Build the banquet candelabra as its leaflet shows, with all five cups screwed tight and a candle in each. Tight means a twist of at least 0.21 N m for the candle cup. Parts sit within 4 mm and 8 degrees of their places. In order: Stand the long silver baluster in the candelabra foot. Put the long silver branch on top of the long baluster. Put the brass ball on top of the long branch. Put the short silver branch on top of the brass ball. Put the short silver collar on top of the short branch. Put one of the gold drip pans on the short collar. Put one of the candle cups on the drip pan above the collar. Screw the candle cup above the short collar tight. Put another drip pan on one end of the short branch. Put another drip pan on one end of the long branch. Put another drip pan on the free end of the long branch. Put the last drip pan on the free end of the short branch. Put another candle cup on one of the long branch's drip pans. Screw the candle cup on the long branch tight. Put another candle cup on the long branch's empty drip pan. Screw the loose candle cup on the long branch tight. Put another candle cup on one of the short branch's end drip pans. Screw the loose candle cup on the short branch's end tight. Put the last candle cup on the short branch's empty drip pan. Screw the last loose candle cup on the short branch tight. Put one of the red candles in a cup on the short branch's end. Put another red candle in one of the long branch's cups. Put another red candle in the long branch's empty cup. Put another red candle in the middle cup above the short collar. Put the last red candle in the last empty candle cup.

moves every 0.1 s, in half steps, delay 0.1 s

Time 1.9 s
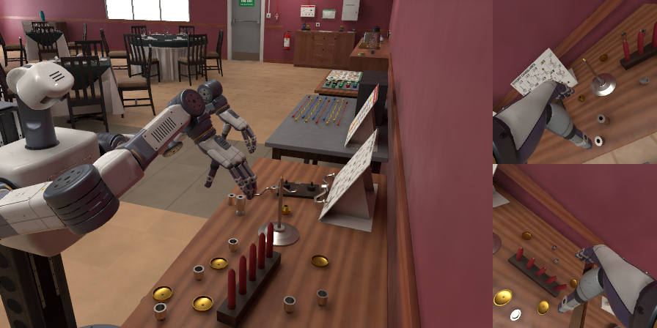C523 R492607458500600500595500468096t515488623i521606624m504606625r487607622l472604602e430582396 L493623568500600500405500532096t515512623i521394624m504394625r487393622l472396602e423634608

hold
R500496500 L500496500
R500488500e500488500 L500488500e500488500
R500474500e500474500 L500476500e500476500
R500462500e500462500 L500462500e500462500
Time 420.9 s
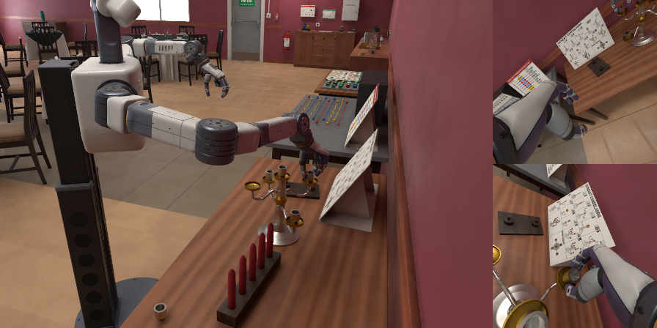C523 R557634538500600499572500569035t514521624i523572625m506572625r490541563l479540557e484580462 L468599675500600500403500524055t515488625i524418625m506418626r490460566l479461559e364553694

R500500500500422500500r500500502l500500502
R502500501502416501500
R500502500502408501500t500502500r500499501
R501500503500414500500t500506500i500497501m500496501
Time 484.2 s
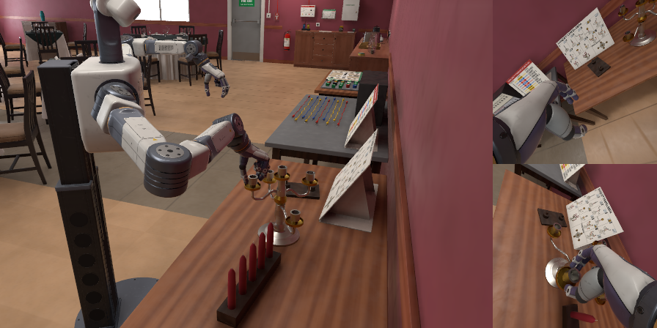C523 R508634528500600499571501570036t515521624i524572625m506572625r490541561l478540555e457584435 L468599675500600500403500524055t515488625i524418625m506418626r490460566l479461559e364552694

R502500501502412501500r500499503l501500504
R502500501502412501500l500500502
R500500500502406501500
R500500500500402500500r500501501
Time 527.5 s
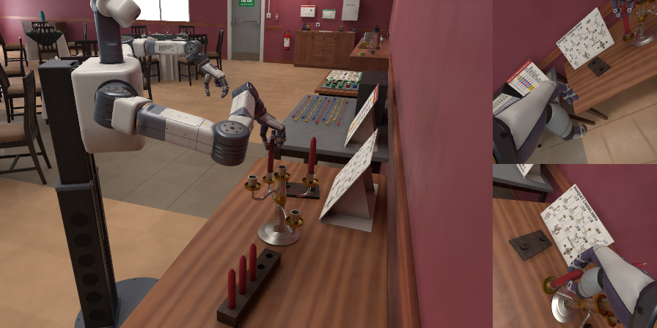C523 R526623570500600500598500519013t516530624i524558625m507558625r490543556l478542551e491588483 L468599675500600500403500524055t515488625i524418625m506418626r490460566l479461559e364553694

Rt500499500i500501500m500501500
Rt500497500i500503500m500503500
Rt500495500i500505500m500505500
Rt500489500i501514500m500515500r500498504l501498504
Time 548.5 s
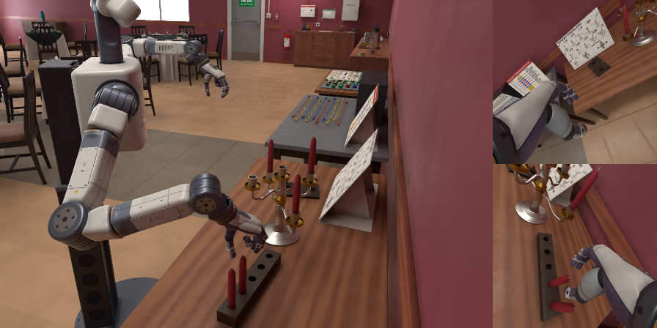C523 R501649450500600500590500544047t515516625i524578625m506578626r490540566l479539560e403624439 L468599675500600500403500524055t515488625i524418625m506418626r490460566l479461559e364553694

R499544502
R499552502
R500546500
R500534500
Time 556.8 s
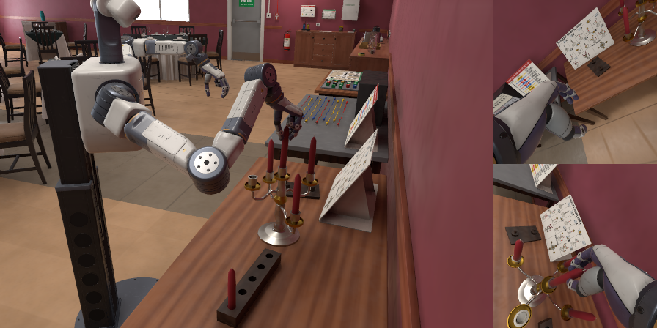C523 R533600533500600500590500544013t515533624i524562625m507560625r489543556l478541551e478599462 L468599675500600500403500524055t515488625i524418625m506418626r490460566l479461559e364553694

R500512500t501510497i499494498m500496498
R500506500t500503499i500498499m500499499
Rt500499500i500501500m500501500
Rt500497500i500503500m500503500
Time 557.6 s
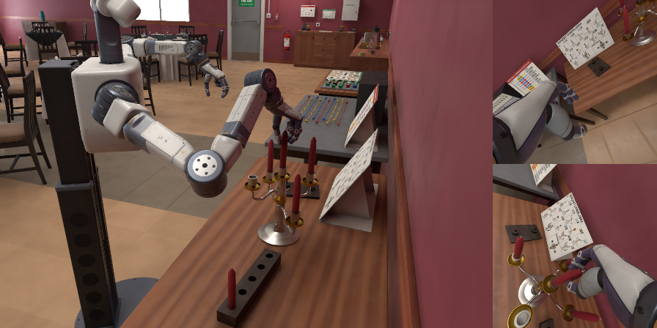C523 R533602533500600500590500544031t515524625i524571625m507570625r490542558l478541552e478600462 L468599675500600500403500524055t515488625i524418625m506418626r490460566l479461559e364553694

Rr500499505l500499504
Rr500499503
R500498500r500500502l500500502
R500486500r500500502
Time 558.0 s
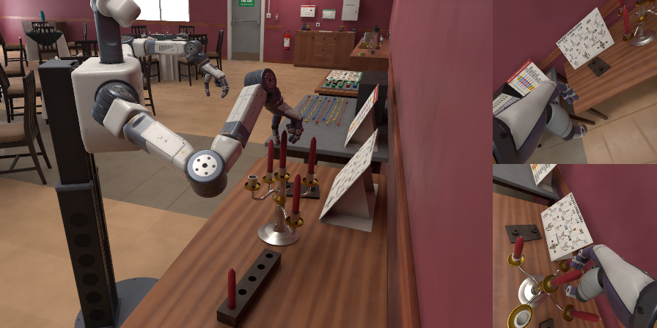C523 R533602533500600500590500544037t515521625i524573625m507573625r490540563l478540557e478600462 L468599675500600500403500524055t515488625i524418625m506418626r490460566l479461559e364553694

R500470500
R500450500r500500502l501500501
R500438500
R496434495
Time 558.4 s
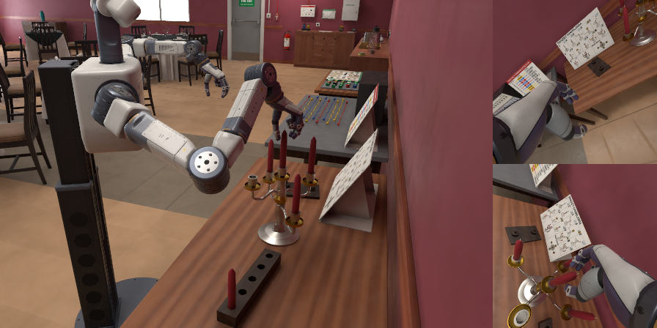C523 R533595533500600500590500544037t515521625i524573625m507573625r490540566l479540559e481595464 L468599675500600500403500524055t515488625i524418625m506418626r490460566l479461559e364553694

R492440483l500499501
R484456463e493470474
R477476441e470470440
R468496419500498500500e447484417
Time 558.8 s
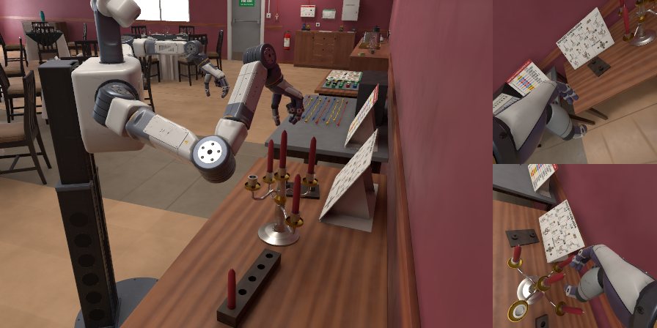C523 R531584528500600500590500544037t515521625i524573625m507573625r490540566l478539560e480589458 L468599675500600500403500524055t515488625i524418625m506418626r490460566l479461559e364553694

R460512404t500495500i500505500m499505500
R458526397
R458534397500498500500m500504500
R458542400
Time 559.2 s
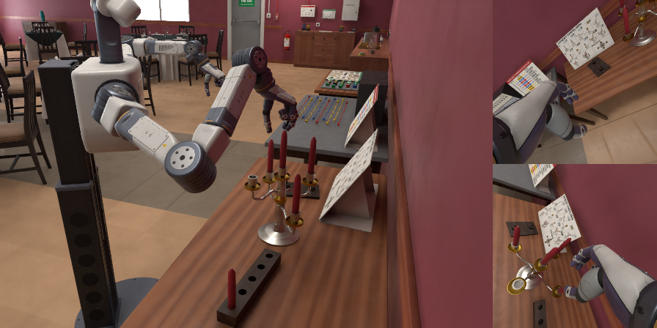C523 R523587508501600500589500545046t515517625i524577625m506577625r490540566l478539560e462589439 L468599675500600500403500524055t515488625i524418625m506418626r490460566l479461559e364553694

R460544404499498502500
R466540417499496502500
R474534435
R478530447500498500500e391356461
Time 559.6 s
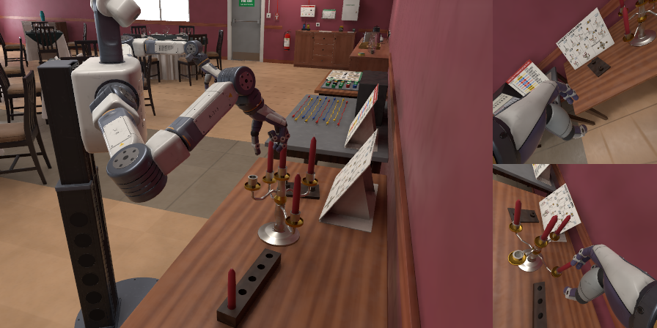C523 R515596489500600500588500547047t515516625i524578625m507578625r490540566l478539560e436576423 L468599675500600500403500524055t515488625i524418625m506418626r490460566l479461559e364553694

R474538442500496500500e393336484
R468548421
R464558406
R463562404503500499500
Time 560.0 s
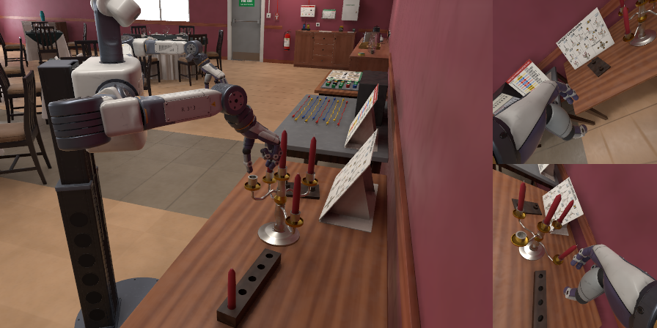C523 R509605475500600499587501549047t515516625i524578625m507578625r490540566l478539560e416548422 L468599675500600500403500524055t515488625i524418625m506418626r490460566l479461559e364552694

R465566407503498499500
R466570413500496500500
R465574415
R465576419
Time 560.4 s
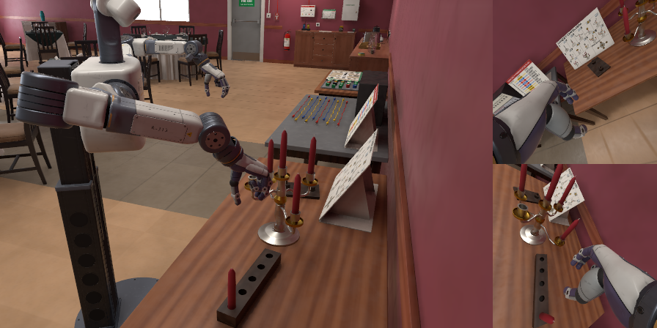C523 R502619456500600500586500550047t515516625i524578625m507578625r490540566l478539560e406545423 L468599675500600500403500524055t515488625i524418625m506418626r490460566l479461559e364552694

R468580426500498500500
R472584434
R479584448
R485578464
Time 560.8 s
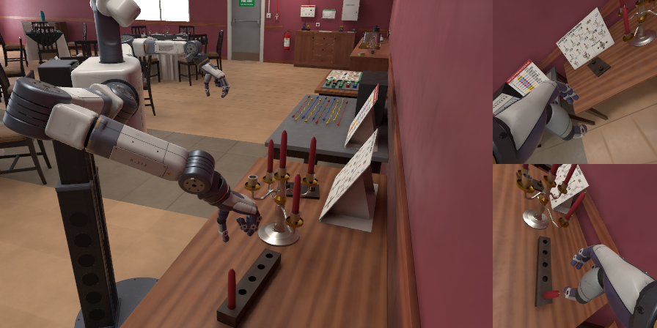C523 R496636441500600501586499551047t515516625i524578625m507578625r490540566l478539560e404551421 L468599675500600500403500524055t515488625i524418625m506418626r490460566l479461559e364552694

R493564481
R497544493
R498526499
hold
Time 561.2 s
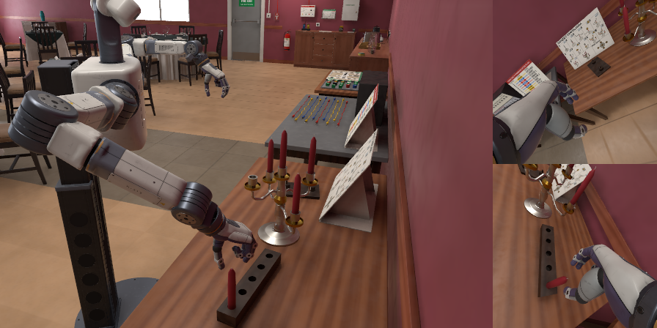C523 R494648437500600500586500551047t515516625i524578625m507578625r490540566l478539560e407556420 L468599675500600500403500524055t515488625i524418625m506418626r490460566l479461559e364552694

R500502500
hold
hold
R500514500500498500500
R499530502
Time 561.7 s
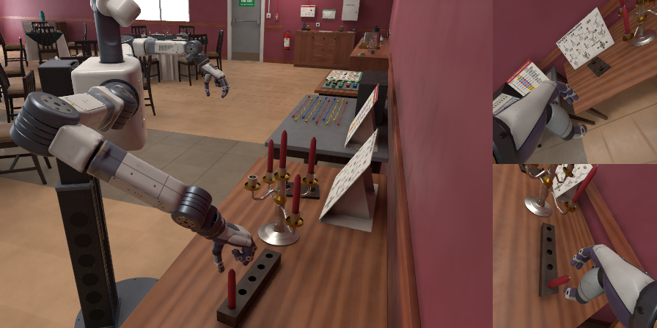C523 R494649437500600500586500551047t515516625i524578625m507578625r490540566l478539560e407556420 L468599675500600500403500524055t515488625i524418625m506418626r490460566l479461559e364552694

R502544501
R500552500
R500546500
R500532500
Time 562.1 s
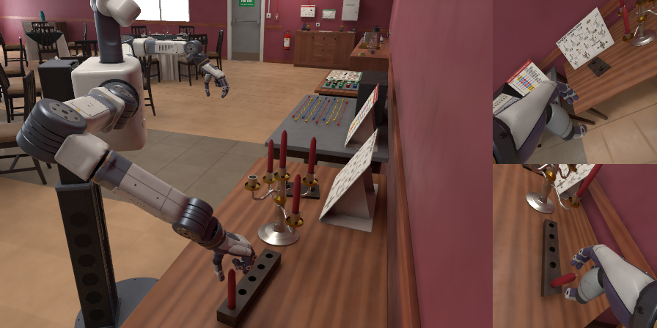C523 R494658438500600500585500552047t515516625i524578625m507578625r490540566l478539560e411560420 L468599675500600500403500524055t515488625i524418625m506418626r490460566l479461559e364552694

R500516500
hold
R500500500
Rt500507500i500495500m500495500
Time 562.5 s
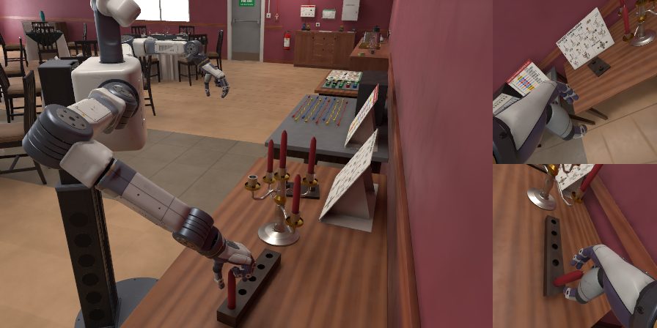C523 R494661437500600500585500552047t515516625i524578625m507578625r490540566l478539560e412562420 L468599675500600500403500524055t515488625i524418625m506418626r490460566l479461559e364552694

hold
Rm500495500
Rt500505500i500496500m500495500
Rt500504500i500496500m500495500
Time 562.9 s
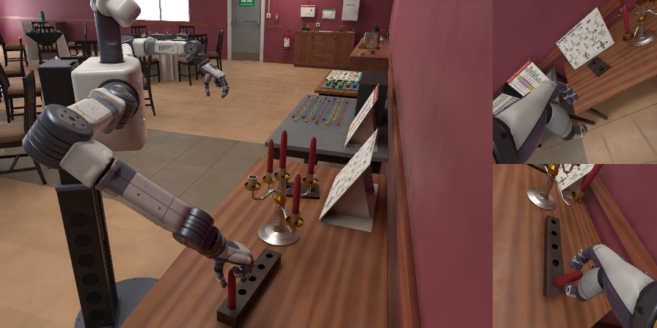C523 R494661438500600500585500552034t515523625i524572625m507572625r490540566l478539560e412561420 L468599675500600500403500524055t515488625i524418625m506418626r490460566l479461559e364552694

Rt500504500i500496500m500495500
R500502500t500505500i500496500m500495500
Rt500505500i500496500m500495500
Rt500505500i500496500m500495500
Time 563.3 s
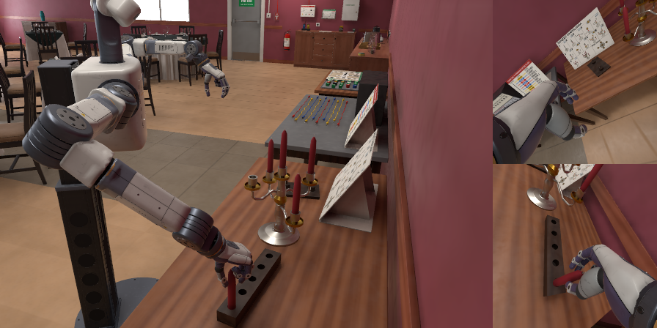C523 R494662437500600500585500552023t515529625i524567625m507565625r490540566l478539560e412562420 L468599675500600500403500524055t515488625i524418625m506418626r490460566l479461559e364552694

Rt500505500i500496500m500495500
Rt500505500i500496500m500495500
Rt500501500i500496500m500497500
Ri500496500m500500499
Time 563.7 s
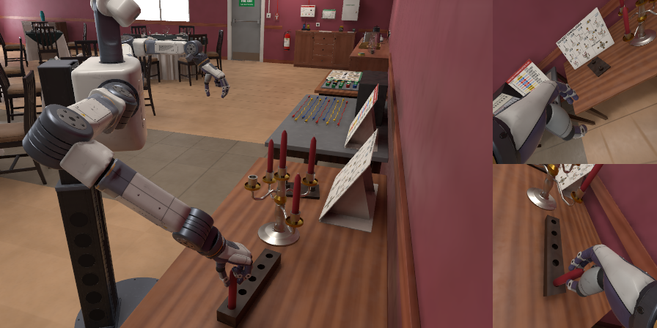C523 R494661438500600500585500552015t515532625i524563625m507561626r490540566l478539560e412562420 L468599675500600500403500524055t515488625i524418625m506418626r490460566l479461559e364552694

Rt500500499i499495500
Rt501508498i499499500m500496499r500500499
Rt501513497i499498499m499494499r500500497l501500498
Rt501510498i500500499m500496499
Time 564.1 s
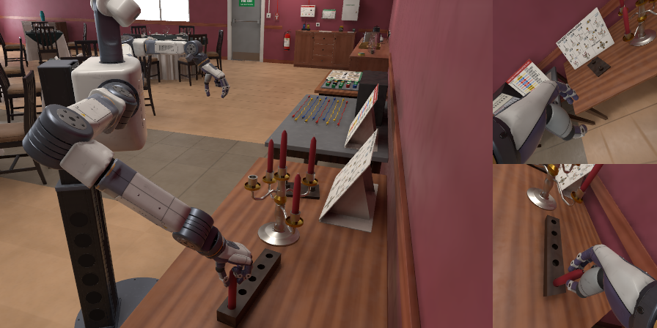C523 R494661438500600500585500552014t515532625i524562626m506561626r490540565l479539559e412562420 L468599675500600500403500524055t515488625i524418625m506418626r490460566l479461559e364552694

Rt501509498i499497499m500495498r500500497l501500497
R500494500t500510497i499495498m500494497r500500497l501500497
R500484500r500500497
R500474500t500511497r500500497l501501498
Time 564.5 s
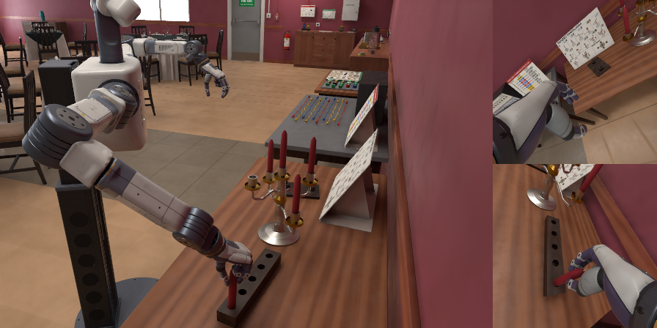C523 R494660438500600500585500552013t515533625i524562625m507561625r490540562l479539556e411561420 L468599675500600500403500524055t515488625i524418625m506418626r490460566l479461559e364552694

R498466499r500500497l500500498
R500462500l500500498
R500466500r500501497l500500498
R500476500
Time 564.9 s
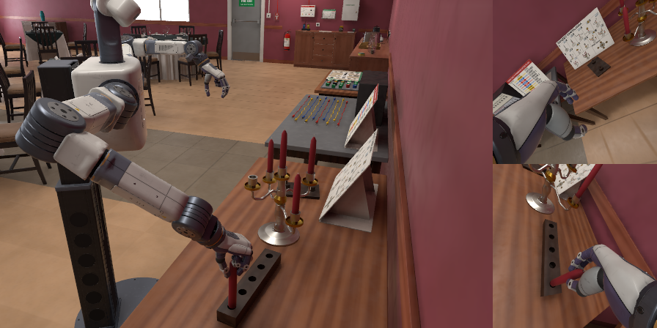C523 R494653437500600500585500552013t515533625i524561625m506561625r490540559l479539553e408558420 L468599675500600500403500524055t515488625i524418625m506418626r490460566l479461559e364552694

R500488500
Ri499496499r500501499l500501499
R500500500
hold
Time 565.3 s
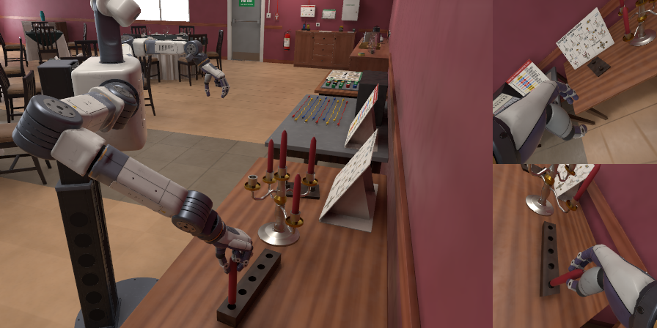C523 R494651437500600500585500552013t515533625i524562625m506561625r490541557l479540552e408557420 L468599675500600500403500524055t515488625i524418625m506418626r490460566l479461559e364552694

R500498500r499501499l500501499
R501482503
R502464508500498500500
R503448521499496502500t499511497r500502499l500501500
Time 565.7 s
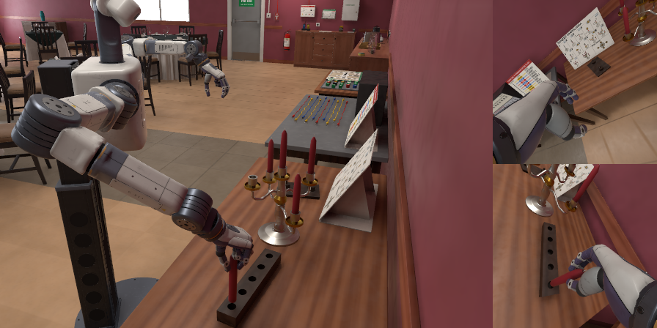C523 R494648438500600500585500552013t515533625i523562625m506561625r490542556l478541551e407556420 L468599675500600500403500524055t515488625i524418625m506418626r490460566l479461559e364552694

R506434538500494500500
R508424556500494500500
R510422572500492500500
R512422583500490500500
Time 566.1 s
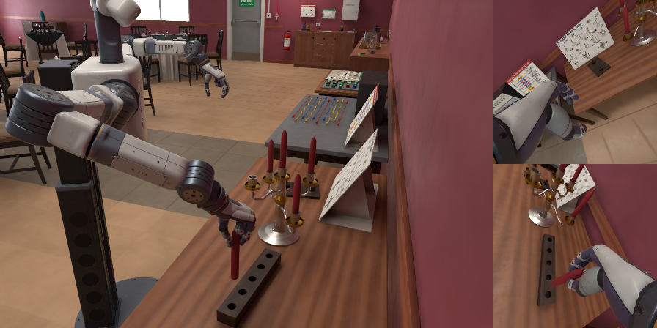C523 R496633449500600500583500556013t515533625i523562625m506561625r490543555l478542551e404550422 L468599675500600500403500524055t515488625i524418625m506418626r490460566l479461559e364552694

R514426591502486501500
R515432594502484501500e523492501
R515436596500484500500t501511497i500496499m499493498
R516440599500482500500
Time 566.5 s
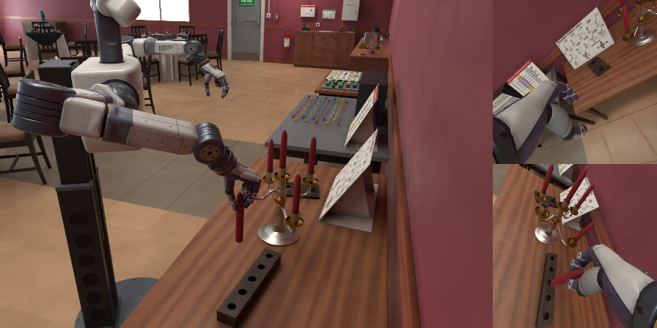C523 R499618468500600500576500565013t515533625i524562625m506561625r490543555l478542551e409548422 L468599675500600500403500524055t515488625i524418625m506418626r490460566l479461559e364553694

R517440600500480500500m500493497
R517444600502482501500m500493497
R516448602502482501500t500512497
R517450605502482501500t500512496m500493497
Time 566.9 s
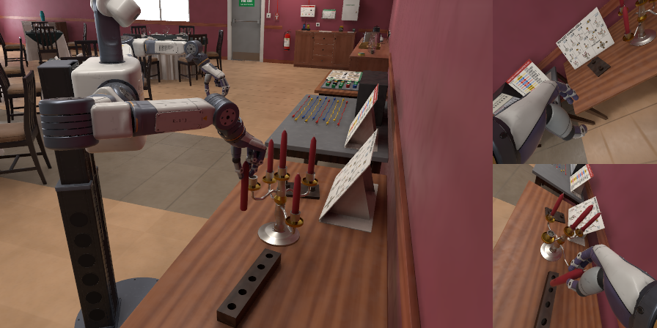C523 R502606490500600500567500574013t515533625i524561625m506560625r490543555l478542551e423559421 L468599675500600500403500524055t515488625i524418625m506418626r490460566l479461559e364553694

R517454605500484500500i499495499
R519456606501488498500t500513496m500492497e638620553
R517460608500490500500i499495498m499492496e635588568
R516468602500492500500e622556576
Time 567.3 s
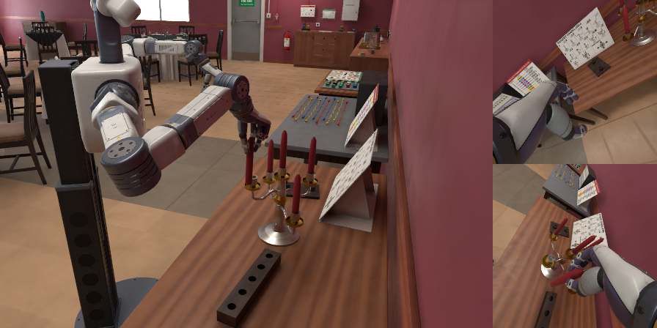C523 R506597511500600500559500581013t515533625i524561625m506560625r490543555l478542551e450583430 L468599675500600500403500524055t515488625i524418625m506418626r490460566l479461559e364552694

R514478591500492500500
R510490572
R506504552500496500500
R503516528
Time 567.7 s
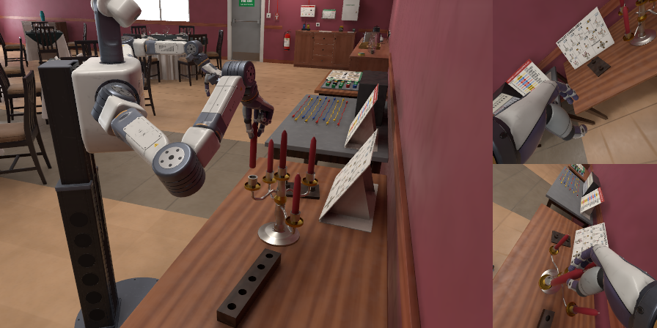C523 R508595527500600500556500583013t515533625i524561625m506560625r490543555l478542551e466589443 L468599675500600500403500524055t515488625i524418625m506418626r490460566l479461559e364553694

R501522510
R499516502
hold
R500500500
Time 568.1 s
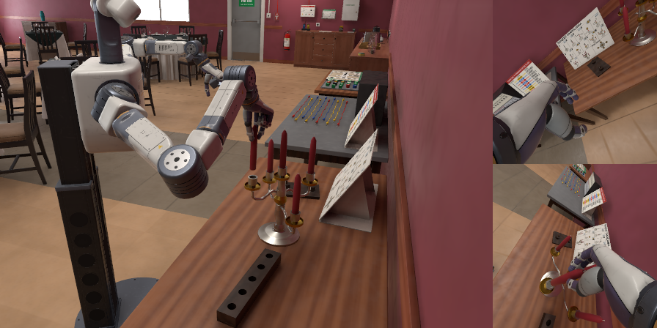C523 R508598529500600500556500583013t515533625i524561625m506560625r490543555l478542551e466590443 L468599675500600500403500524055t515488625i524418625m506418626r490460566l479461559e364553694

hold
hold
R501512498
R501524496
R499530497
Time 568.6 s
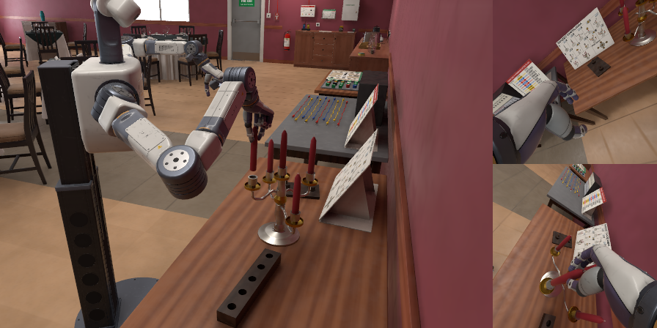C523 R508600528500600500556500583013t515533625i524561625m505560625r490543555l478542551e465591442 L468599675500600500403500524055t515488625i524418625m506418626r490460566l479461559e364553694

R500526500
R500522500
R500514500
R500510500
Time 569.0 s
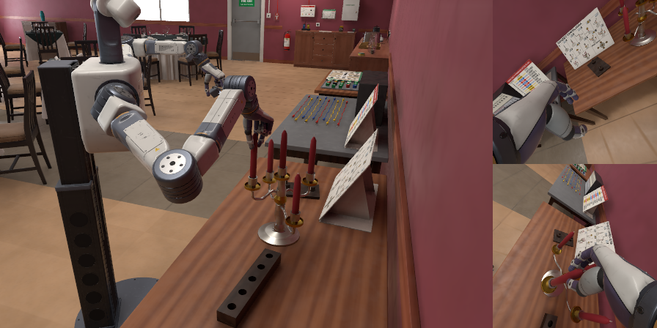C523 R508605528500600500556500583013t515533625i524561625m505560625r490543555l478542551e463592441 L468599675500600500403500524055t515488625i524418625m506418626r490460566l479461559e364553694

R500508500
hold
R500502500
hold
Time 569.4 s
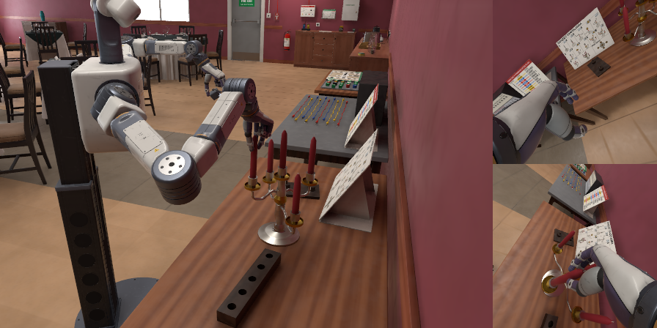C523 R508606528500600500556500583013t515533625i524561625m505560625r490543555l478542551e463593441 L468599675500600500403500524055t515488625i524418625m506418626r490460566l479461559e364553694

Rt499513496
hold
R500502500
R500510500
R500518500
